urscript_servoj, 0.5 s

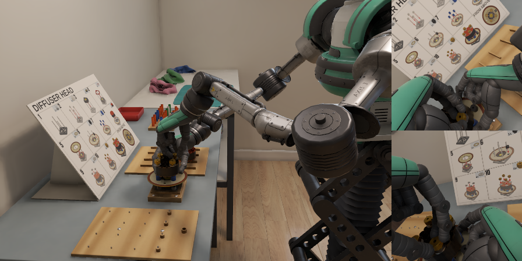R joints 42 25 -66 85 32 -17 84, 528 97 878, 1 86 -51, 100 0 2, 34, tips 18 12 124, 16 79 125, 6 44 68, -10 41 60, -21 40 54. L joints 51 43 -59 110 37 -71 43, 506 98 931, 0 -1 -100, -96 27 0, 8, tips 15 -35 124, 23 -58 125, 6 -57 125, -10 -42 56, -22 -42 51. Torso joints 311. Base. Camera 372 929 1296, 9 -94 -34, -100 -8 -2
servoj([0.7289, 0.4411, -1.1586, 1.4783, 0.5577, -0.2923, 1.4644]) # right
rq_move(164) # right
set_thumb([0.018, 0.012, 0.124]) # right
set_index([0.016, 0.079, 0.125]) # right
set_middle([0.006, 0.044, 0.068]) # right
set_ring([-0.010, 0.041, 0.060]) # right
set_little([-0.021, 0.040, 0.054]) # right
servoj([0.8900, 0.7431, -1.0284, 1.9165, 0.6536, -1.2364, 0.7544]) # left
rq_move(235) # left
set_thumb([0.015, -0.035, 0.124]) # left
set_index([0.023, -0.058, 0.125]) # left
set_middle([0.006, -0.057, 0.125]) # left
set_ring([-0.010, -0.042, 0.056]) # left
set_little([-0.022, -0.042, 0.051]) # left
set_torso([0.311])
set_base([0.000, 0.000, 0.0000])

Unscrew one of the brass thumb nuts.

servoj([0.7277, 0.4377, -1.1612, 1.4713, 0.5564, -0.2938, 1.4630]) # right
rq_move(166) # right
set_thumb([0.015, 0.013, 0.124]) # right
set_index([0.015, 0.078, 0.125]) # right
set_middle([0.006, 0.044, 0.071]) # right
set_ring([-0.010, 0.041, 0.063]) # right
set_little([-0.021, 0.039, 0.057]) # right
servoj([0.8906, 0.4191, -1.0312, 1.7660, 0.2592, -1.8760, 1.5438]) # left
rq_move(255) # left
set_thumb([0.016, -0.047, 0.120]) # left
set_index([0.022, -0.053, 0.123]) # left
set_middle([0.006, -0.052, 0.123]) # left
set_base([0.000, 0.000, -0.0002])
